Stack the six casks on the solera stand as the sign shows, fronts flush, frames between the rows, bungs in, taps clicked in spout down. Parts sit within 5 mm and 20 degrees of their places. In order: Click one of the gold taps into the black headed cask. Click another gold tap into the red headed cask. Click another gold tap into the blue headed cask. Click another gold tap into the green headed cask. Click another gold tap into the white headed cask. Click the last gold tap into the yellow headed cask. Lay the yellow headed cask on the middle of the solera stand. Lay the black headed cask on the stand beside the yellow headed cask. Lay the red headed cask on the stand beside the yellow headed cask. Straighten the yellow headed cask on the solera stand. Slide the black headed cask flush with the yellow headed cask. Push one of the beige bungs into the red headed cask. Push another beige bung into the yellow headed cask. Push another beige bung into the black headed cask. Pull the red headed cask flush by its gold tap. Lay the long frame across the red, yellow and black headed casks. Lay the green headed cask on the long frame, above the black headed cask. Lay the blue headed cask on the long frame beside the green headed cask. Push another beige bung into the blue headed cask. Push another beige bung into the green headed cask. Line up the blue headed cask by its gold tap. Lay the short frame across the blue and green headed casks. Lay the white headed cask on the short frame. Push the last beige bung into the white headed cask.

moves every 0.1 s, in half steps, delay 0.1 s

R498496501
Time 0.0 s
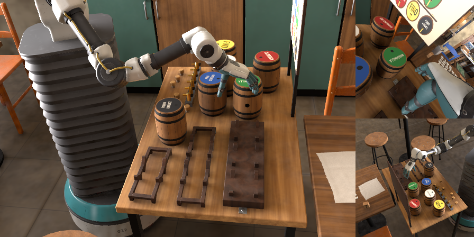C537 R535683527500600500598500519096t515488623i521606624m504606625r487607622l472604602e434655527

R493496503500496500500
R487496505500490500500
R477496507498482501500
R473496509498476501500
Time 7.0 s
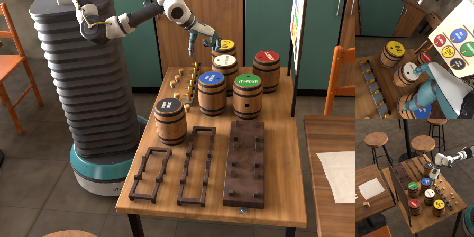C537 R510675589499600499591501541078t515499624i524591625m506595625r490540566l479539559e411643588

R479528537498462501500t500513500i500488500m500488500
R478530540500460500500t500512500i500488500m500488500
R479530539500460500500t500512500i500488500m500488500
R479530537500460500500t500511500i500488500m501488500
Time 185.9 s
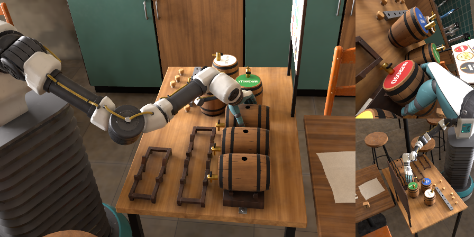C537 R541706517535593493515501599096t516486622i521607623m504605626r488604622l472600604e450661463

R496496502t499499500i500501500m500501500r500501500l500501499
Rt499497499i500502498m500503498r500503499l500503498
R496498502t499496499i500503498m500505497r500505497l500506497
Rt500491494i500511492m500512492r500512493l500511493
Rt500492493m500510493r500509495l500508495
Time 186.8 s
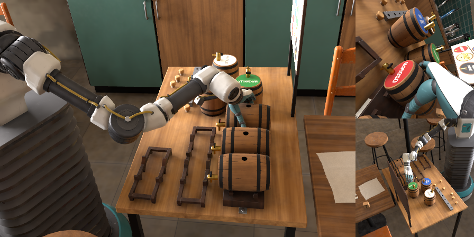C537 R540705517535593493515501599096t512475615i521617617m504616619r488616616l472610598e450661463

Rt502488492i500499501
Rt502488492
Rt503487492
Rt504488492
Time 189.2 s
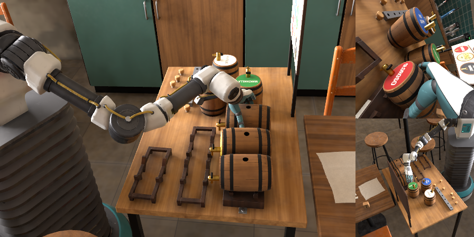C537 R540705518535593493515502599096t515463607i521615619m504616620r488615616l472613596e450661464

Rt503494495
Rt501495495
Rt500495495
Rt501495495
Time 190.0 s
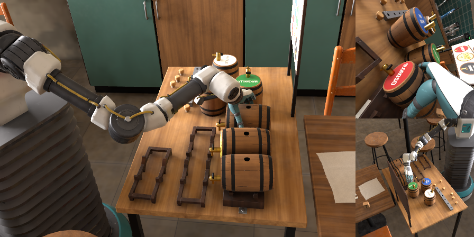C537 R540705518535593493516502599096t517464609i521615619m504616620r488615616l472613596e450661464

Rt497493493
Rt496492493
Rt496494494
hold
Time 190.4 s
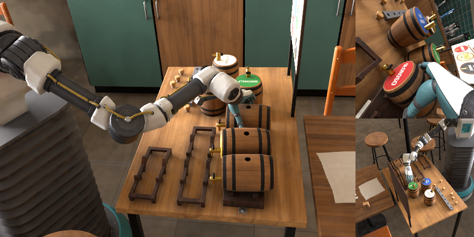C537 R540706518535594493516501599096t515463607i521615619m504616620r488615616l472613596e450661463

hold
hold
hold
hold
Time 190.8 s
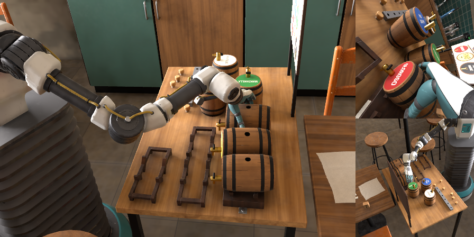C537 R540705518535593493516501599096t512463607i521615619m504616620r488615616l472613596e450661463

R498498494
hold
R497498497
hold
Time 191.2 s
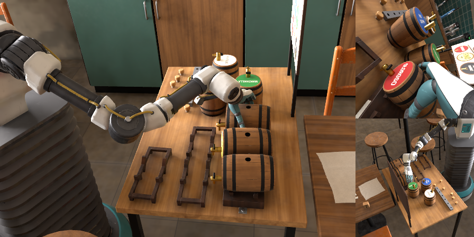C537 R541705518535593493516501599096t512463607i521615619m504616620r488615616l472613596e450661464

hold
Rt501494495
hold
Rt502495496
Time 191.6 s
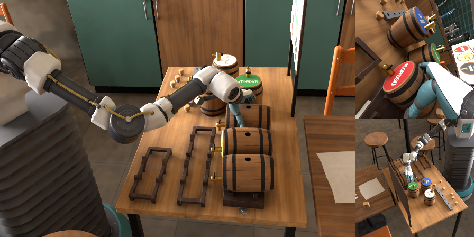C537 R540706518535593493516501599096t512463607i521615619m504616620r488615616l472613596e450661464

Rt503494495
Rt502494495
hold
Rt501493493
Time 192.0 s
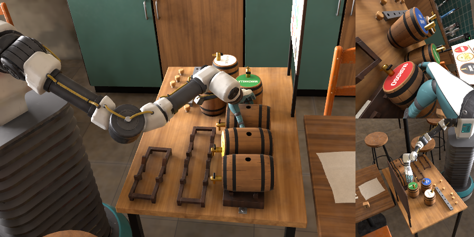C537 R540705518535593493515502599096t514465609i521615619m504616620r488615616l472613596e450661464

hold
Rt500493493
Rt501493494
Rt503493494
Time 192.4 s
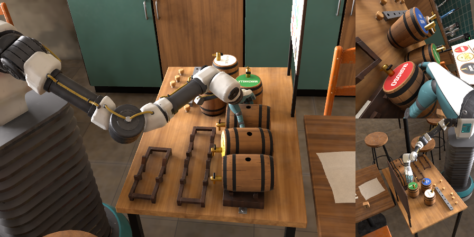C537 R540706518535594493515501599096t514464608i521615619m504616620r488615616l472613596e450661464

Rt500493494
Rt499493494
Rt499494495
hold
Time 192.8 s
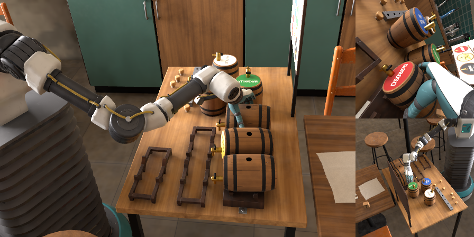C537 R540705518535593493515501599096t514463608i521615619m504616620r488615616l472613596e450661464

Rt501493494
Rt500494494
hold
hold
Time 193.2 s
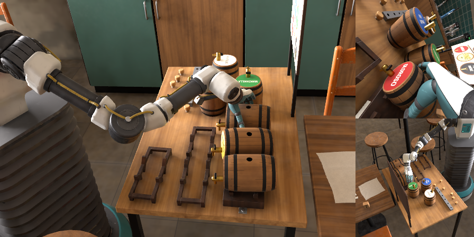C537 R540705518535593493516501599096t514463607i521615619m504616620r488615616l472613596e450661464

hold
hold
Rt501494495
Rt499494494
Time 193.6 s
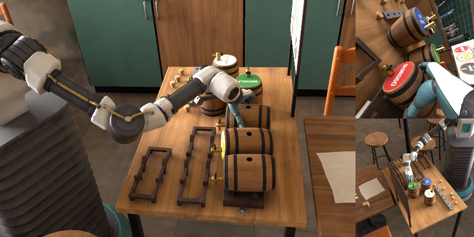C537 R540705518535593493516501599096t514463607i521615619m504616620r488615616l472613596e450661464

Rt499494495
Rt498494495
Rt500494495
Rt497494494
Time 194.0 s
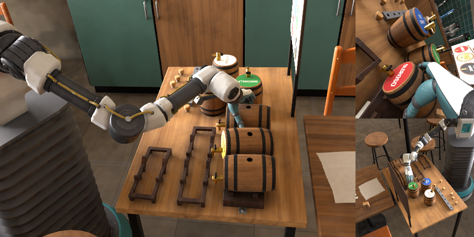C537 R540705518535593493516501599096t514463608i521615619m504616620r488615616l472613596e450661464

Rt500495495
hold
hold
Rt501495496
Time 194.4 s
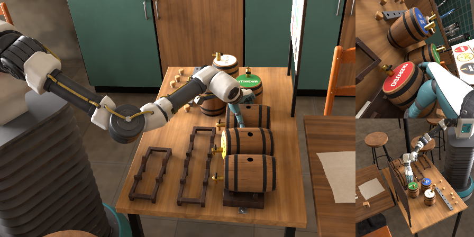C537 R540705518535593493516501599096t513463607i521615619m504616620r488615616l472613596e450661464

hold
hold
hold
hold
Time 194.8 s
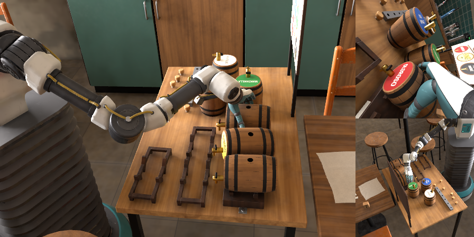C537 R540705518535593493516501599096t513463608i521615619m504616620r488615616l472613596e450661464

hold
hold
Rt502494495
Rt503494495
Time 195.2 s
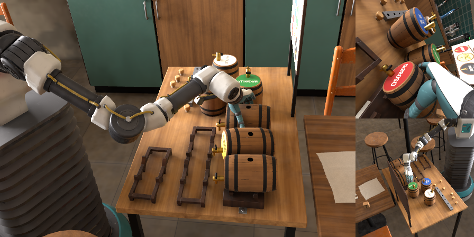C537 R540705518535593493515501599096t513463608i521615619m504616620r488615616l472613596e450661464

Rt501494495
hold
hold
hold
hold
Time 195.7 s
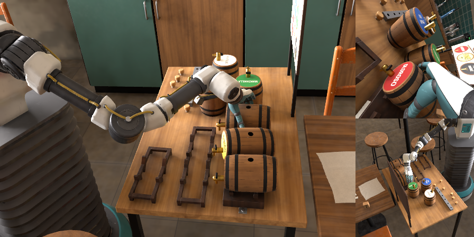C537 R540705518535593493515501599096t514463608i521615619m504616620r488615616l472613596e450661464

hold
hold
hold
hold
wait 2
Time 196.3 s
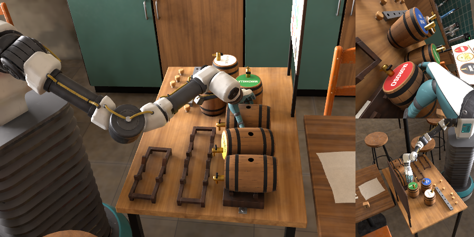C537 R540705518535593493515501599096t514463608i521615619m504616620r488615616l472613596e450661464

hold
Rt500494495
hold
hold
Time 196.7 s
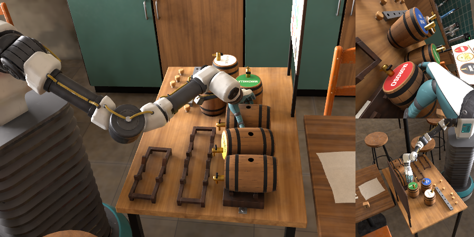C537 R540705518535593493515501599096t513463608i521615619m504616620r488615616l472613596e450661464

R498498494
Rt501494495
hold
hold
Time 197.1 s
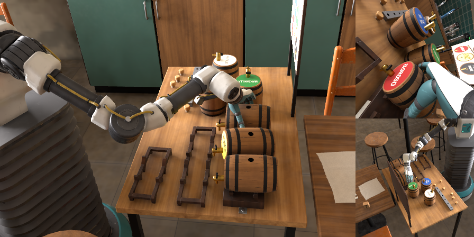C537 R540705518535593493516502599096t514464608i521615619m504616620r488615616l472613596e450661464

Rt498493494
Rt499492493
Rt499494494
hold
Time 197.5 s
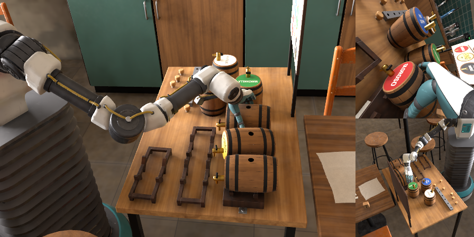C537 R541706518535594493515501599096t513463608i521615619m504616620r488615616l472613596e450661464

hold
Rt501495495
Rt500495496
hold
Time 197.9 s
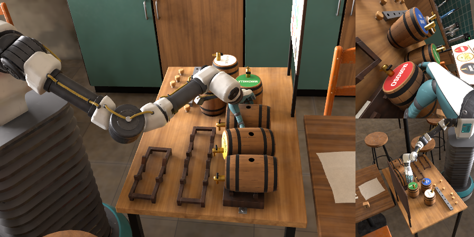C537 R541706518535594493515501599096t513463607i521615619m504616620r488615616l472613596e450661464

hold
hold
hold
Rt500494495
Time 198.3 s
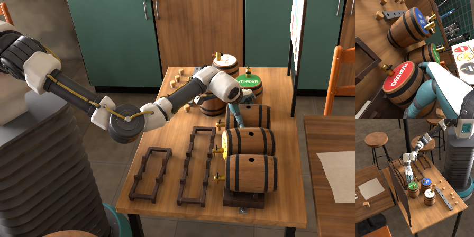C537 R540705518535593493516501599096t513464608i521615619m504616620r488615616l472613596e450661464

hold
R497498497t499494495
R496496502t497494495
R496492506
R495488509
